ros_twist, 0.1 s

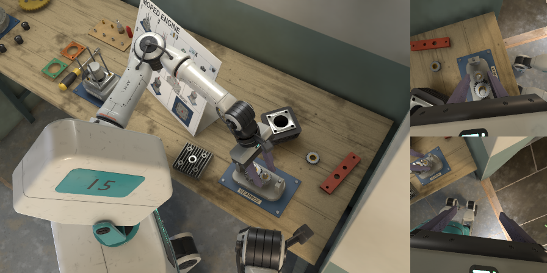R 311 -205 291, 0 0 -100, 0 -100 0, 128. L 464 105 73, 14 -29 -95, -89 -45 0, 52. Base. Camera 231 -358 1202, 9 50 -86, 93 -35 -11

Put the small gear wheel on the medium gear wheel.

right_twist: {linear: {x: 0.000, y: 0.000, z: 0.000}, angular: {x: 0.00, y: 0.00, z: 0.00}}
right_gripper: {position: 0.128}
left_twist: {linear: {x: 0.000, y: 0.000, z: 0.100}, angular: {x: 0.00, y: 0.00, z: 0.00}}
left_gripper: {position: 0.052}
cmd_vel: {linear: {x: 0.000, y: 0.000}, angular: {z: 0.00}}
